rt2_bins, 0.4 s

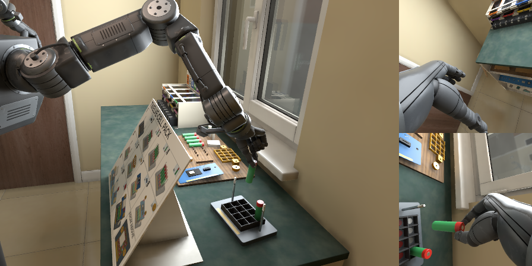R 184 -722 168, -5 -43 -90, 98 -17 2, 5, tips 13 26 105, 13 52 106, 6 37 55, -9 35 49, -18 34 45. L 446 227 348, 0 0 -100, -100 0 0, 81, tips 13 10 103, 18 -89 104, 3 -90 105, -11 -90 102, -24 -88 86. Base. Camera -478 -746 500, 90 24 -38, 28 -96 6

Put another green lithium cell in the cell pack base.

0 120 122 128 122 129 124 255 128 128 128 128 128 128 128 128 128 128 128 128 128 128 128 128 128 128 128 128 128 0 128 128 128 128 128 128 128 128 128 128 128 128 128 128 128 128 128 128
